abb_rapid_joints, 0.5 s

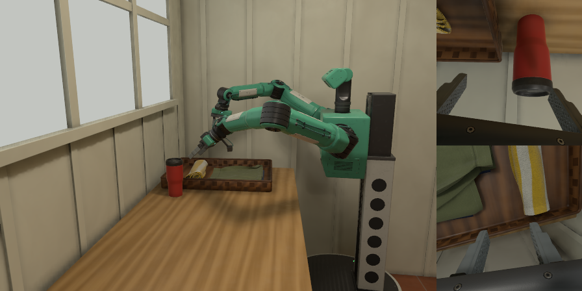R joints 121 21 -114 76 -67 79 -47, 706 -116 249, 19 1 -98, 98 8 19, 54. L joints 121 45 -122 104 64 -53 65, 727 251 194, 73 0 -69, 8 99 8, 110. Torso joints 515. Base. Camera 225 1802 585, 24 -95 -21, -97 -24 -1
T_ROB_R: MoveAbsJ [121.4,21.4,-114.2,75.8,-66.8,79.0,-46.7], vmax, fine, tool0;
T_ROB_R: g_MoveTo 54.4;
T_ROB_L: MoveAbsJ [121.3,44.6,-122.3,104.0,64.2,-52.6,64.9], vmax, fine, tool0;
T_ROB_L: g_MoveTo 110.0;
Set_torso [514.7];
Set_base [0.0,0.0,0.0];

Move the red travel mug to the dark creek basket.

T_ROB_R: MoveAbsJ [122.1,21.3,-113.8,75.7,-66.2,80.1,-46.6], vmax, fine, tool0;
T_ROB_L: MoveAbsJ [119.6,47.9,-122.5,103.6,57.3,-52.5,75.0], vmax, fine, tool0;
Set_torso [515.7];
Set_base [0.0,-0.1,0.0];
